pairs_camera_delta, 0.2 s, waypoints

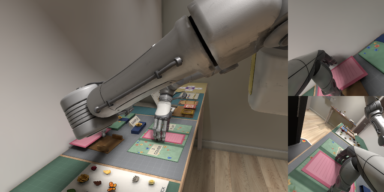R 101 175 872, 4 96 26, -39 26 -89, 98, tips 9 -6 133, 25 109 135, 6 108 135, -11 109 131. L -234 163 867, -7 95 30, 92 18 -36, 100, tips 9 8 133, 24 -105 137, 6 -111 135, -11 -111 131. Camera 426, -4 -96 -27

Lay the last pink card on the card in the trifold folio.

R: position x=+4 y=-19 z=+2 rotation rx=-0.3 ry=+0.0 rz=+0.0 grip=+1 thumb thumb_x=+0 thumb_y=+0 thumb_z=+0 index index_x=+0 index_y=-1 index_z=+0 middle middle_x=+0 middle_y=+0 middle_z=+0 ring ring_x=+0 ring_y=+1 ring_z=+0 | L: position x=-3 y=+3 z=+1 rotation rx=+0.4 ry=-0.5 rz=-0.3 grip=+1 thumb thumb_x=+0 thumb_y=+0 thumb_z=+0 index index_x=+0 index_y=-4 index_z=-1 middle middle_x=+0 middle_y=-2 middle_z=-1 ring ring_x=+0 ring_y=+0 ring_z=+0
